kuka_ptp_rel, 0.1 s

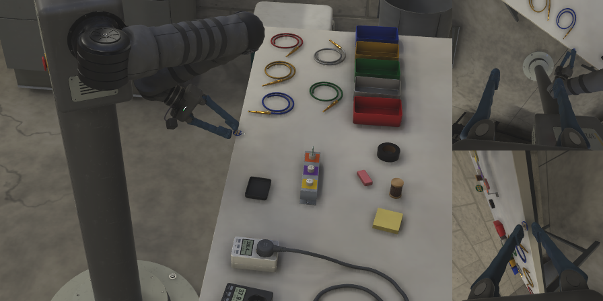R joints 83 -15 -138 118 109 -146 142, 369 -54 8, 76 -38 -54, -48 23 -84, 19. L joints 121 56 -90 131 -101 121 -149, 340 213 346, 0 0 -100, -8 -100 0, 124. Camera -94 -1564 1250, 22 74 -64, 95 -30 -1

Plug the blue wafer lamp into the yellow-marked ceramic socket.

R: PTP_REL {A1 -0.20, A2 0.89, A3 0.35, A4 -0.02, A5 -0.47, A6 -0.49, A7 -0.50}
